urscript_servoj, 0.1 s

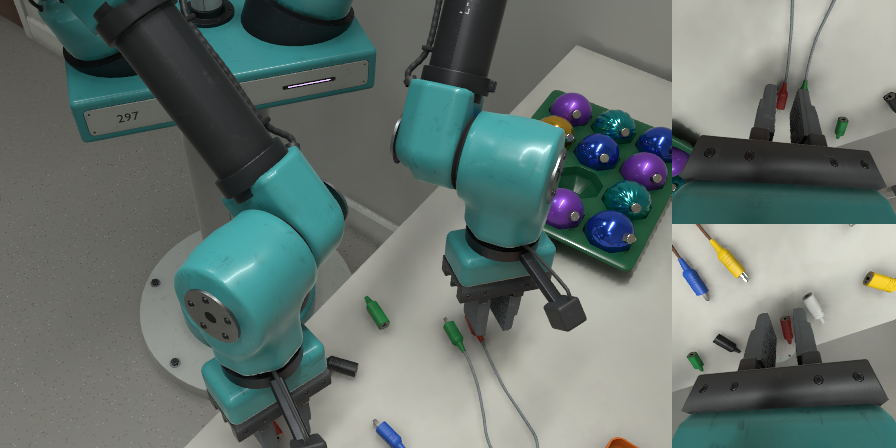R joints -15 55 88 -32 37 22, 736 -79 55, 17 5 -98, 30 -95 0, 22. L joints -9 47 104 -43 30 41, 679 165 52, 16 -2 -99, -8 -100 1, 19. Camera 1019 -126 656, -63 22 -75, 31 95 1
servoj([-0.2650, 0.9581, 1.5328, -0.5648, 0.6401, 0.3823]) # right
rq_move(195) # right
servoj([-0.1578, 0.8123, 1.8160, -0.7587, 0.5199, 0.7126]) # left
rq_move(205) # left

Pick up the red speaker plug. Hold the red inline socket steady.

servoj([-0.2606, 0.9378, 1.5984, -0.6004, 0.6002, 0.4221]) # right
servoj([-0.1476, 0.8243, 1.8383, -0.8046, 0.4922, 0.7551]) # left
